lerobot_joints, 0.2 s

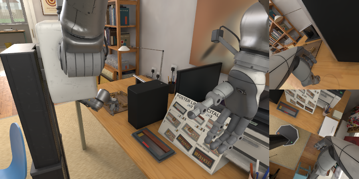R joints -4 145 -36 111 -39 63 163, 278 -503 527, -79 1 -61, 61 0 -79, 104, tips 9 -10 133, 25 112 135, 7 113 135, -11 113 131. L joints -23 38 -44 119 -34 -85 105, 300 346 89, 8 9 -99, -62 -78 -12, 43, tips 14 -22 134, 26 -80 135, 6 -80 135, -11 -43 71. Torso joints 896. Base. Camera 30 -735 750, 34 85 -40, 93 -37 0
{"right_j1.pos": -4.2, "right_j2.pos": 145.3, "right_j3.pos": -36.0, "right_j4.pos": 111.2, "right_j5.pos": -39.4, "right_j6.pos": 63.1, "right_j7.pos": 163.3, "right_grip.pos": 100, "right_thumb_x.pos": 8.8, "right_thumb_y.pos": -10.0, "right_thumb_z.pos": 133.1, "right_index_x.pos": 24.9, "right_index_y.pos": 112.3, "right_index_z.pos": 134.9, "right_middle_x.pos": 6.5, "right_middle_y.pos": 112.7, "right_middle_z.pos": 135.3, "right_ring_x.pos": -11.4, "right_ring_y.pos": 113.2, "right_ring_z.pos": 131.3, "left_j1.pos": -22.7, "left_j2.pos": 37.9, "left_j3.pos": -43.9, "left_j4.pos": 119.0, "left_j5.pos": -33.6, "left_j6.pos": -85.1, "left_j7.pos": 105.3, "left_grip.pos": 41, "left_thumb_x.pos": 13.8, "left_thumb_y.pos": -21.6, "left_thumb_z.pos": 134.1, "left_index_x.pos": 26.1, "left_index_y.pos": -80.4, "left_index_z.pos": 135.5, "left_middle_x.pos": 6.4, "left_middle_y.pos": -80.4, "left_middle_z.pos": 134.9, "left_ring_x.pos": -10.6, "left_ring_y.pos": -43.4, "left_ring_z.pos": 70.9, "t1.pos": 896.3, "forward.pos": 0.0, "left.pos": 0.0, "turn_left.pos": 0.0}

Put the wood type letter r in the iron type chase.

{"right_j1.pos": -4.3, "right_j2.pos": 145.3, "right_j3.pos": -36.0, "right_j4.pos": 111.2, "right_j5.pos": -39.5, "right_j6.pos": 63.0, "right_j7.pos": 163.3, "right_grip.pos": 100, "right_thumb_x.pos": 8.8, "right_thumb_y.pos": -9.9, "right_thumb_z.pos": 133.1, "right_index_x.pos": 24.9, "right_index_y.pos": 112.2, "right_index_z.pos": 134.9, "right_middle_x.pos": 6.5, "right_middle_y.pos": 112.7, "right_middle_z.pos": 135.4, "right_ring_x.pos": -11.4, "right_ring_y.pos": 113.0, "right_ring_z.pos": 131.4, "left_j1.pos": -23.7, "left_j2.pos": 43.5, "left_j3.pos": -38.8, "left_j4.pos": 118.5, "left_j5.pos": -27.3, "left_j6.pos": -80.1, "left_j7.pos": 105.9, "left_grip.pos": 41, "left_thumb_x.pos": 13.7, "left_thumb_y.pos": -21.9, "left_thumb_z.pos": 134.0, "left_index_x.pos": 26.1, "left_index_y.pos": -80.4, "left_index_z.pos": 135.5, "left_middle_x.pos": 6.4, "left_middle_y.pos": -80.3, "left_middle_z.pos": 134.8, "left_ring_x.pos": -10.6, "left_ring_y.pos": -43.4, "left_ring_z.pos": 71.0, "t1.pos": 896.5, "forward.pos": 0.1, "left.pos": 0.0, "turn_left.pos": 0.0}
